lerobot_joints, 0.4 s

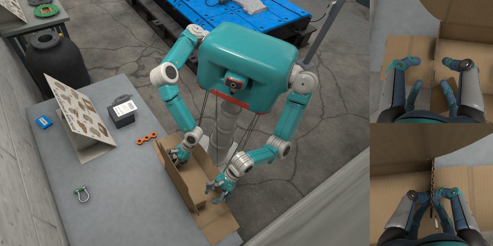R joints 95 15 -117 81 79 -59 -98, 493 -82 879, 32 -23 -92, -94 -22 -27, 0, tips 0 -6 121, 10 0 115, 0 7 122, -9 0 117. L joints 31 10 -14 94 18 -87 140, 558 160 932, 49 -20 -85, 29 -88 38, 59, tips 0 36 123, 36 0 123, 0 -36 123, -36 0 124. Torso joints 528. Base. Camera 965 198 1953, -53 -28 -80, -52 85 5
{"right_j1.pos": 94.9, "right_j2.pos": 15.3, "right_j3.pos": -117.3, "right_j4.pos": 81.3, "right_j5.pos": 78.6, "right_j6.pos": -58.7, "right_j7.pos": -97.6, "right_grip.pos": 0, "right_thumb_x.pos": 0.0, "right_thumb_y.pos": -5.8, "right_thumb_z.pos": 120.7, "right_index_x.pos": 9.8, "right_index_y.pos": 0.0, "right_index_z.pos": 115.3, "right_middle_x.pos": 0.0, "right_middle_y.pos": 7.1, "right_middle_z.pos": 122.2, "right_ring_x.pos": -9.0, "right_ring_y.pos": 0.0, "right_ring_z.pos": 117.5, "left_j1.pos": 31.4, "left_j2.pos": 10.5, "left_j3.pos": -14.2, "left_j4.pos": 93.9, "left_j5.pos": 18.5, "left_j6.pos": -87.3, "left_j7.pos": 139.6, "left_grip.pos": 47, "left_thumb_x.pos": 0.0, "left_thumb_y.pos": 36.4, "left_thumb_z.pos": 123.0, "left_index_x.pos": 36.2, "left_index_y.pos": 0.0, "left_index_z.pos": 123.1, "left_middle_x.pos": 0.0, "left_middle_y.pos": -36.1, "left_middle_z.pos": 123.3, "left_ring_x.pos": -36.2, "left_ring_y.pos": 0.0, "left_ring_z.pos": 123.6, "t1.pos": 527.8, "forward.pos": 0.0, "left.pos": 0.0, "turn_left.pos": 0.0}

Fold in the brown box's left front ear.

{"right_j1.pos": 93.1, "right_j2.pos": 14.9, "right_j3.pos": -117.7, "right_j4.pos": 79.8, "right_j5.pos": 78.8, "right_j6.pos": -57.2, "right_j7.pos": -99.2, "right_grip.pos": 0, "right_thumb_x.pos": 0.0, "right_thumb_y.pos": 20.0, "right_thumb_z.pos": 98.5, "right_index_x.pos": -15.4, "right_index_y.pos": 0.0, "right_index_z.pos": 97.5, "right_middle_x.pos": 0.0, "right_middle_y.pos": -29.6, "right_middle_z.pos": 83.5, "right_ring_x.pos": 15.9, "right_ring_y.pos": 0.0, "right_ring_z.pos": 95.7, "left_j1.pos": 33.0, "left_j2.pos": 13.2, "left_j3.pos": -10.6, "left_j4.pos": 92.4, "left_j5.pos": 21.6, "left_j6.pos": -87.6, "left_j7.pos": 136.4, "left_grip.pos": 52, "left_thumb_x.pos": 0.0, "left_thumb_y.pos": 39.4, "left_thumb_z.pos": 123.0, "left_index_x.pos": 40.2, "left_index_y.pos": 0.0, "left_index_z.pos": 123.1, "left_middle_x.pos": 0.0, "left_middle_y.pos": -40.1, "left_middle_z.pos": 123.3, "left_ring_x.pos": -41.3, "left_ring_y.pos": 0.0, "left_ring_z.pos": 122.6, "t1.pos": 527.1, "forward.pos": 0.0, "left.pos": 0.0, "turn_left.pos": 0.0}
